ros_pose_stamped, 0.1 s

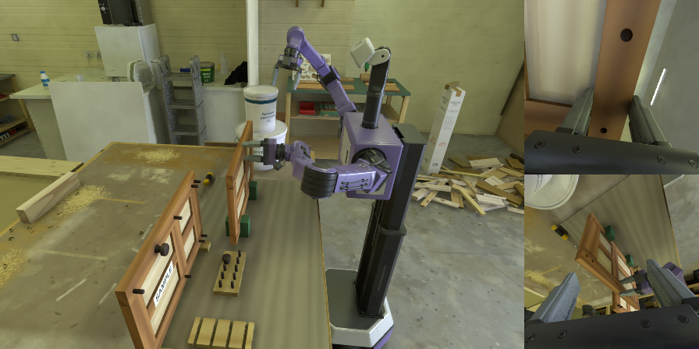R 405 -200 500, 20 35 -91, -93 36 -7, 94. L 537 120 321, 100 2 -1, 1 1 100, 50. Base. Camera 358 1207 866, 9 -86 -51, -99 -10 0
right_pose: {position: {x: 0.4048, y: -0.2001, z: 0.4998}, orientation: {x: -0.558, y: 0.803, z: 0.089, w: 0.188}}
right_gripper: {position: 0.0937}
left_pose: {position: {x: 0.5369, y: 0.1199, z: 0.3206}, orientation: {x: 0.496, y: 0.510, z: 0.501, w: 0.494}}
left_gripper: {position: 0.0497}
base: {forward: 0.0000, left: 0.0000, turn_left: 0.000}

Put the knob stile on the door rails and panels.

right_pose: {position: {x: 0.4044, y: -0.2000, z: 0.5000}, orientation: {x: -0.558, y: 0.803, z: 0.089, w: 0.188}}
right_gripper: {position: 0.0940}
left_pose: {position: {x: 0.5370, y: 0.1198, z: 0.3164}, orientation: {x: 0.495, y: 0.509, z: 0.501, w: 0.495}}
left_gripper: {position: 0.0396}
